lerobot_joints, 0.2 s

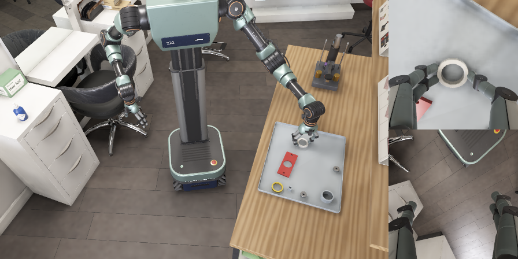R joints -49 31 119 22 -68 -34, 159 -338 816, 0 0 -100, 64 77 0, 126, tips 0 -75 146, 12 74 147, -12 74 147. L joints 23 34 53 -148 81 66, 486 539 860, 0 0 -100, 7 100 0, 48, tips 0 33 145, 12 -33 146, -12 -32 146. Torso joints 850. Base. Camera 1386 -32 2129, -64 2 -77, 10 99 -6
{"right_j1.pos": -48.7, "right_j2.pos": 31.5, "right_j3.pos": 119.3, "right_j4.pos": 21.7, "right_j5.pos": -67.7, "right_j6.pos": -34.0, "right_grip.pos": 100, "right_thumb_x.pos": 0.0, "right_thumb_y.pos": -74.9, "right_thumb_z.pos": 145.6, "right_index_x.pos": 11.5, "right_index_y.pos": 73.7, "right_index_z.pos": 146.7, "right_middle_x.pos": -11.5, "right_middle_y.pos": 73.7, "right_middle_z.pos": 146.7, "left_j1.pos": 22.8, "left_j2.pos": 34.4, "left_j3.pos": 53.0, "left_j4.pos": -148.1, "left_j5.pos": 81.3, "left_j6.pos": 66.0, "left_grip.pos": 38, "left_thumb_x.pos": 0.0, "left_thumb_y.pos": 32.9, "left_thumb_z.pos": 145.1, "left_index_x.pos": 11.5, "left_index_y.pos": -33.2, "left_index_z.pos": 146.1, "left_middle_x.pos": -11.5, "left_middle_y.pos": -32.2, "left_middle_z.pos": 146.2, "t1.pos": 849.8, "forward.pos": 0.0, "left.pos": 0.0, "turn_left.pos": 0.0}

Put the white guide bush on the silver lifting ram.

{"right_j1.pos": -48.7, "right_j2.pos": 31.5, "right_j3.pos": 119.3, "right_j4.pos": 21.7, "right_j5.pos": -67.7, "right_j6.pos": -34.0, "right_grip.pos": 100, "right_thumb_x.pos": 0.0, "right_thumb_y.pos": -74.9, "right_thumb_z.pos": 145.6, "right_index_x.pos": 11.5, "right_index_y.pos": 73.6, "right_index_z.pos": 146.8, "right_middle_x.pos": -11.5, "right_middle_y.pos": 73.6, "right_middle_z.pos": 146.8, "left_j1.pos": 21.9, "left_j2.pos": 35.2, "left_j3.pos": 55.7, "left_j4.pos": -147.4, "left_j5.pos": 82.8, "left_j6.pos": 67.0, "left_grip.pos": 27, "left_thumb_x.pos": 0.0, "left_thumb_y.pos": 25.3, "left_thumb_z.pos": 143.9, "left_index_x.pos": 11.5, "left_index_y.pos": -25.9, "left_index_z.pos": 145.1, "left_middle_x.pos": -11.5, "left_middle_y.pos": -26.1, "left_middle_z.pos": 145.2, "t1.pos": 849.7, "forward.pos": 0.0, "left.pos": 0.0, "turn_left.pos": 0.0}
